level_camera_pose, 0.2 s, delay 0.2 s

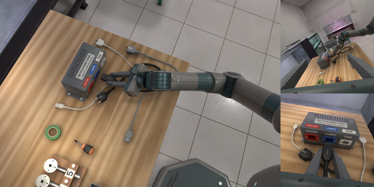R -39 1010 436, -72 64 27, 36 0 93, 33. L -115 767 -55, 15 16 98, 93 31 -19, 128. Camera 1073, 8 93 35, 100 -9 0
R490752359428564527536500593033 L471692236515516598593531481128

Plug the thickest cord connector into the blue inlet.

R487753360428564528536500593000
